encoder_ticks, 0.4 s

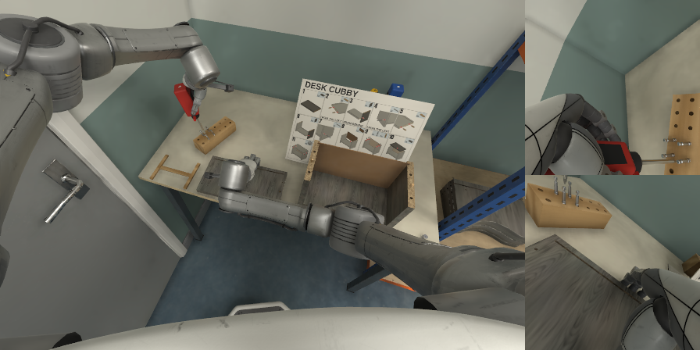R joints 34 6 -64 72 -3 -80 92, 610 18 806, -2 1 -100, 94 -35 -2, 104, tips 6 -37 116, 25 137 117, 7 137 118, -12 136 115. L joints 86 28 -99 52 -118 61 -124, 801 169 1011, -6 36 -93, -99 -12 2, 35, tips 14 -24 134, 24 -74 135, 7 -75 136, -10 -76 131. Torso joints 881. Base. Head -5 56. Camera 128 -5 1568, 55 -5 -83, -9 -100 0
2433,2115,1317,2863,2010,1143,3090,104,6,-37,116,25,137,117,7,137,118,-12,136,115,3021,2371,917,2636,701,2737,641,35,14,-24,134,24,-74,135,7,-75,136,-10,-76,131,881,0,0,2048,1990,2684

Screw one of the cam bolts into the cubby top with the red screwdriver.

2431,2115,1313,2859,2002,1148,3096,104,3,-32,119,25,135,118,7,136,118,-12,134,116,3019,2367,917,2633,699,2736,643,20,20,-82,101,21,-40,120,5,-56,128,-11,-67,129,881,0,0,2048,1990,2684
